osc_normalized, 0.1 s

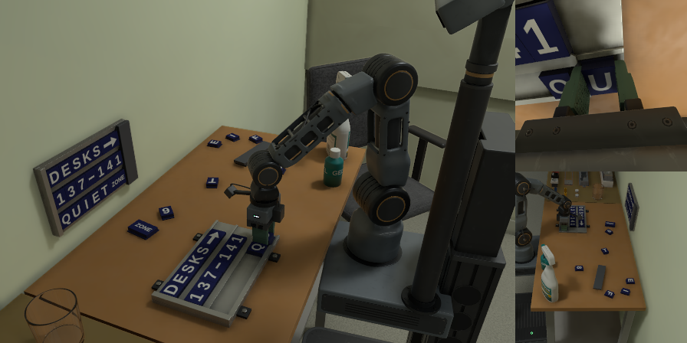R 332 146 26, 1 0 -100, -11 -99 -1, 33. Base. Camera 111 970 690, 24 -84 -49, -96 -27 0

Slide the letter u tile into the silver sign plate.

[0.001, 0.025, 0.001, 0.000, 0.000, 0.000, 0.49, 0.000, 0.000, 0.000]
